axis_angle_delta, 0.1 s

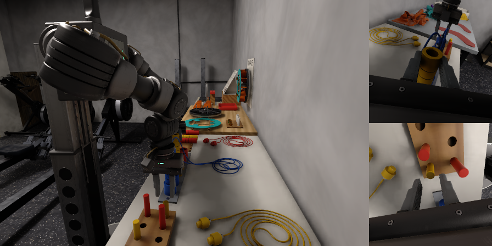R 376 -373 109, 0 0 -100, -100 9 0, 33. L 381 -85 181, 16 -97 -18, -99 -16 -1, 32. Base. Camera 473 -924 474, -6 96 -26, 100 5 -2

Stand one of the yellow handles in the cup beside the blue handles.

right position: 0.0 0.0 0.0
left position: 0.0 0.0 -1.5; rotation: 0.09 -0.45 0.89 0.1; gripper: 2.7
base: 0.0 0.0 0.0
